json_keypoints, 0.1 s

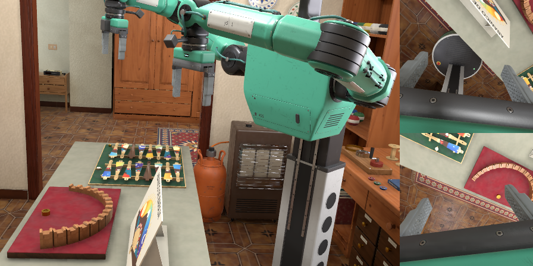R 428 -518 512, 1 -5 -100, 5 100 -4, 110. L 498 -8 461, 0 0 -100, 0 -100 0, 110. Base. Camera 1213 806 672, -65 -70 -27, -74 66 7
{"right": {"points": [425.8, -512.7, 632.2, 424.5, -583.0, 515.2, 430.5, -453.3, 509.4]}, "left": {"points": [498.2, -7.9, 580.5, 498.2, -73.0, 460.6, 498.2, 57.0, 460.5]}, "base": [0.0, 0.0, 0.000]}

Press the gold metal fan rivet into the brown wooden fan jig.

{"right": {"points": [429.8, -513.4, 601.8, 427.1, -590.1, 489.0, 440.9, -461.5, 476.0]}, "left": {"points": [498.2, -8.0, 580.7, 498.2, -73.1, 460.7, 498.1, 56.9, 460.6]}, "base": [0.0, 0.0, 0.001]}
